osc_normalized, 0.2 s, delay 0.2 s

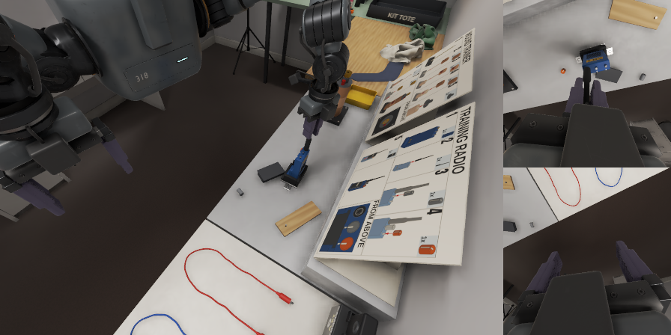R 410 -307 385, 0 0 -100, 0 -100 0, 94. L 498 196 210, 0 0 -100, -22 -98 0, 16. Base. Camera 717 -269 673, -43 43 -80, 71 71 0

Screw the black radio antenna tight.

[0.000, 0.000, 0.000, 0.000, 0.000, 0.000, -1.00, 0.001, 0.000, -0.005, 0.001, -0.002, -0.169, 1.00, 0.000, 0.000, 0.000]
